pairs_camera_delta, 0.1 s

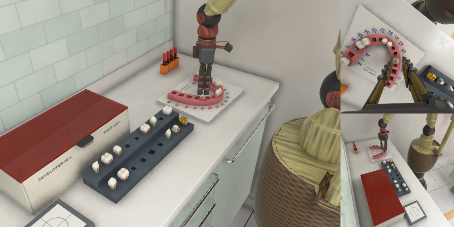R 127 -103 1211, -1 81 58, 0 58 -81, 31. Camera 710, 0 -82 -58

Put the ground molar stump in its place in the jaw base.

position x=-21 y=-3 z=-48 rotation rx=+0.0 ry=-10.2 rz=-7.2 grip=-5
